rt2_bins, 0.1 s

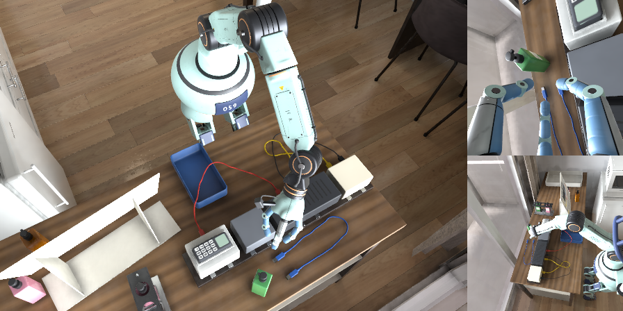R 639 -187 148, 34 -48 -81, -55 59 -59, 43, tips 0 -30 147, 26 15 147, -26 15 147. Base. Camera 882 -468 1190, -44 26 -86, 50 87 0

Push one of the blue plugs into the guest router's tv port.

0 141 133 115 126 124 112 178 128 128 128 128 128 128 128 128 128 128 128 128
